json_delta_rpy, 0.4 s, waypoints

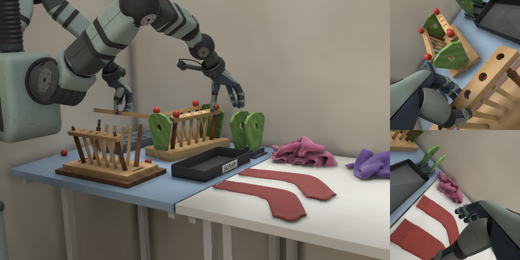R 504 -358 252, -1 0 -100, 100 0 -1, 81, tips 13 -10 103, 18 89 104, 3 90 105, -11 90 102. L 460 79 200, -25 -3 -97, -95 -18 25, 24, tips 13 -18 105, 20 -55 106, 5 -54 105, -8 -36 47. Base. Camera -658 -1449 531, 67 71 -21, 72 -70 -4

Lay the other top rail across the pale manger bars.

{"right": {"position": {"x": -0.9, "y": -0.1, "z": 0.4}, "rotation": {"roll": 0.1, "pitch": 0.0, "yaw": 0.0}}, "left": {"position": {"x": -3.0, "y": -0.3, "z": -8.1}, "rotation": {"roll": -0.3, "pitch": -0.2, "yaw": -0.1}, "grip": 0.11, "thumb": {"thumb_x": 0.8, "thumb_y": -11.4, "thumb_z": -2.5}, "index": {"index_x": -0.2, "index_y": 5.4, "index_z": -1.5}, "middle": {"middle_x": 0.1, "middle_y": 5.3, "middle_z": -1.6}, "ring": {"ring_x": 0.0, "ring_y": 0.3, "ring_z": 0.7}}}
